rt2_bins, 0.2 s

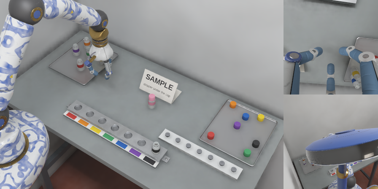R 541 -39 108, -1 -1 -100, 41 91 -1, 42, tips 0 -29 146, 25 14 146, -25 15 146. Base. Camera -286 -795 1134, 57 39 -72, 56 -83 0

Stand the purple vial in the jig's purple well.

0 143 164 126 128 127 131 180 128 128 128 128 128 128 128 128 128 128 128 128
